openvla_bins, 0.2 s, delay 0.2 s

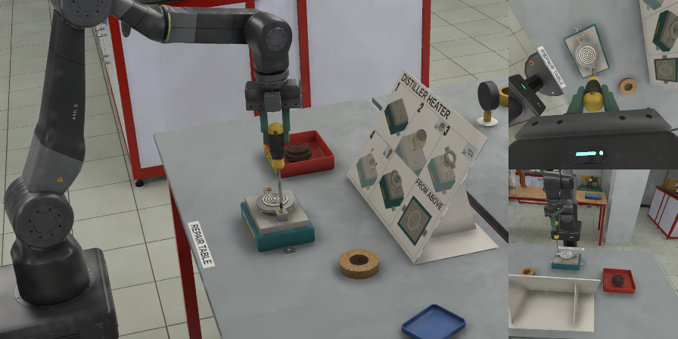R 46 -67 1768, 8 88 46, 100 -5 -8, 31. Base. Camera 1007, -7 -89 -46

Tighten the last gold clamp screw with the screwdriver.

128 128 128 122 52 89 0 128 128 128
